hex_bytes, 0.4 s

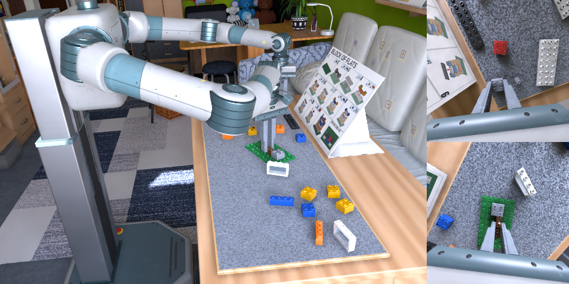R 146 592 1067, 0 100 0, -89 0 -46, 15. L 253 597 1479, 0 100 0, -98 0 19, 30. Base. Camera 630, -3 47 88, 100 6 0

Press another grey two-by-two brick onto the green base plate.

8047FB79E800800800CA87FF7FB804800800800FFF800800800
